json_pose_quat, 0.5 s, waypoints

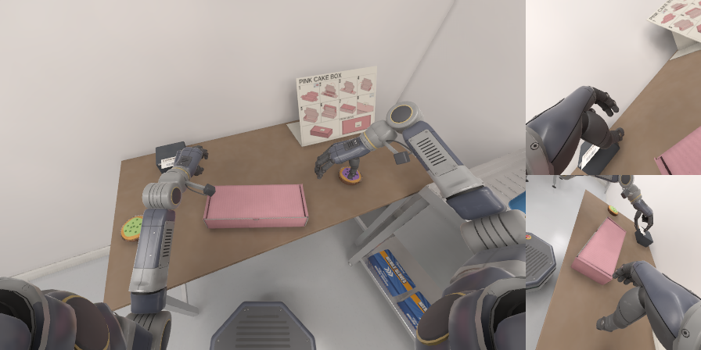R 509 -235 153, 0 1 -100, 4 100 1, 85, tips 15 -3 124, 21 96 125, 4 97 125, -12 98 122, -28 98 106. L 584 215 132, 58 1 -82, -81 14 -57, 30, tips 15 -24 124, 23 -69 125, 6 -70 126, -10 -40 66, -21 -39 60. Base. Head 0 50. Camera 110 -1 634, 64 0 -77, 0 -100 0
{"right": {"position": [0.509, -0.235, 0.153], "rotation": [0.001, -0.021, -1.000, -0.005], "gripper": 0.085, "thumb": [0.015, -0.003, 0.124], "index": [0.021, 0.096, 0.125], "middle": [0.004, 0.097, 0.125], "ring": [-0.012, 0.098, 0.122], "little": [-0.028, 0.098, 0.106]}, "left": {"position": [0.584, 0.215, 0.132], "rotation": [0.232, -0.627, 0.718, -0.196], "gripper": 0.030, "thumb": [0.015, -0.024, 0.124], "index": [0.023, -0.069, 0.125], "middle": [0.006, -0.070, 0.126], "ring": [-0.010, -0.040, 0.066], "little": [-0.021, -0.039, 0.060]}, "base": [0.000, 0.000, 0.000], "head": [-0.001, 0.874]}

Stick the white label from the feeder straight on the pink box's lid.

{"right": {"position": [0.517, -0.244, 0.154], "rotation": [0.002, 0.001, -1.000, -0.001], "gripper": 0.084, "thumb": [0.015, -0.004, 0.124], "index": [0.022, 0.096, 0.126], "middle": [0.005, 0.096, 0.126]}, "left": {"position": [0.590, 0.247, 0.132], "rotation": [0.295, -0.730, 0.577, -0.215], "thumb": [0.015, -0.025, 0.124], "index": [0.023, -0.070, 0.125]}, "head": [0.001, 0.874]}
